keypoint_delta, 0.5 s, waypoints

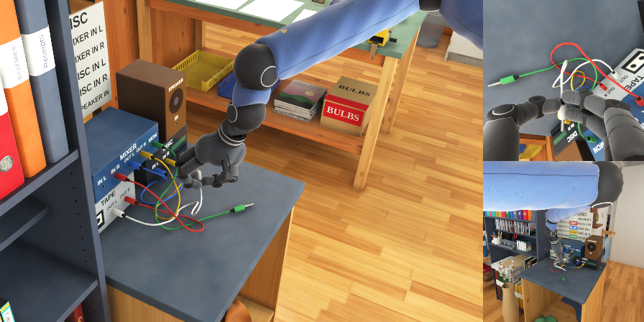R -51 771 947, -36 90 24, -92 -32 -21, 3, tips 0 -16 159, 15 6 160, -15 13 160. Base. Camera 873, 4 60 80, 100 -7 0

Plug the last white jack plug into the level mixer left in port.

R408468452518507488532518474t500512494i500491495m500490495 B500500500
